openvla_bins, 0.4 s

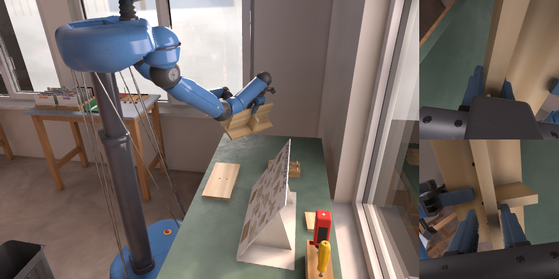R 235 -170 1729, -18 61 77, 47 74 -48, 35. L 194 -130 1848, 47 75 -47, 21 -61 -77, 19. Base. Camera 1648, -6 -89 -46

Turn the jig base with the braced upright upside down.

129 126 126 128 128 128 94 128 128 128 128 128 128 0 128 128 128
